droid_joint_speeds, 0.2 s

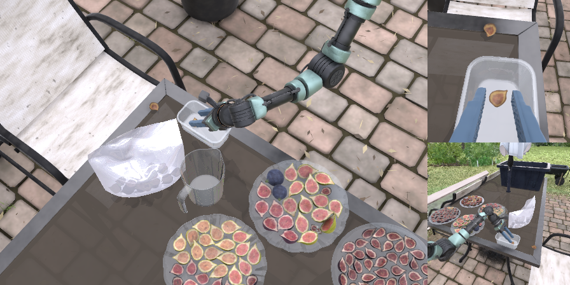R joints -2 33 20 76 -51 -91 -115, 531 -254 54, 0 -67 -74, -100 0 0, 33. Torso joints 510. Camera 1123 333 1442, -35 -32 -88, -60 80 -5

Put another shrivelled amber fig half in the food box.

[-0.19, 0.15, 0.14, 0.33, -0.16, -0.31, -0.32, 0.59, 0.000]
